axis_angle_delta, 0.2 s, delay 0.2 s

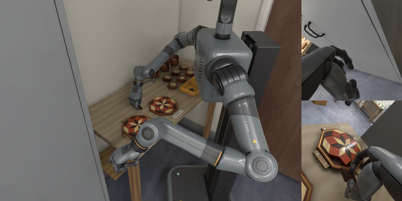R 434 -166 50, 0 0 -100, 34 94 0, 9, tips 17 28 108, 25 61 109, 6 45 64, -13 42 57. L 446 363 172, 0 1 -100, -98 -18 -1, 13, tips 17 -26 108, 26 -67 109, 6 -44 74, -13 -40 67. Base. Camera 331 872 868, 2 -80 -59, -100 -1 -1

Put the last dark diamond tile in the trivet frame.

right position: -2.3 5.2 -1.2; rotation: 0.00 0.02 1.00 14.0; gripper: 0.0; thumb: 0.1 0.7 -0.3; index: -0.1 -0.7 -0.4; middle: 0.0 0.0 0.0; ring: 0.0 -0.1 0.1
left position: 0.0 0.0 0.0; gripper: 1.3; thumb: 0.0 0.0 0.0; index: 0.0 0.0 0.0; middle: 0.0 0.0 0.0; ring: 0.0 0.0 0.0
base: 0.0 0.0 0.0
